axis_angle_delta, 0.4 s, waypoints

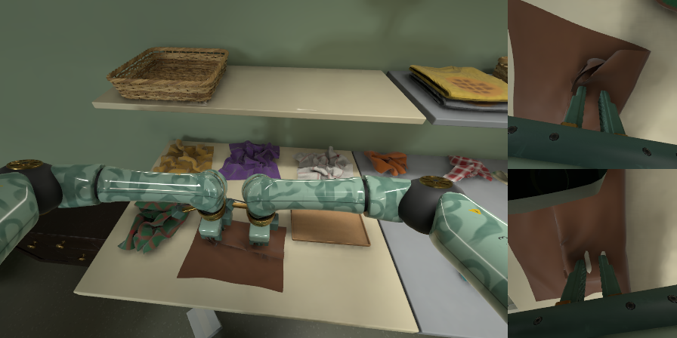R 396 16 853, 0 0 -100, 100 1 0, 20. L 401 137 852, 1 -1 -100, 100 0 1, 20. Base. Head 6 46. Camera 136 8 1406, 69 7 -72, 10 -100 0

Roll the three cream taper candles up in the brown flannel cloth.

right position: -1.7 0.0 -0.1; rotation: 0.02 1.00 -0.04 0.2; gripper: 2.0
left position: -1.9 0.0 -0.4; rotation: 0.16 0.99 0.02 0.4; gripper: 2.0
